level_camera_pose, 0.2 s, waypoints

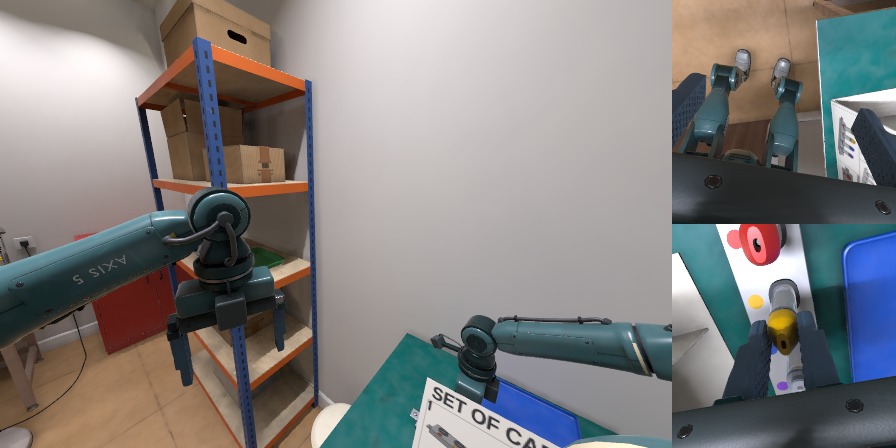R 296 538 391, 0 100 0, 65 0 76, 21. L -142 261 268, 0 100 0, 88 0 47, 110. Base. Camera 633, 0 24 97, 100 0 0
R574635348500600500565500576021 L465565317500600500588500547110 B500500500

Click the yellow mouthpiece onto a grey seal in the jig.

R574637348499600500565500576000
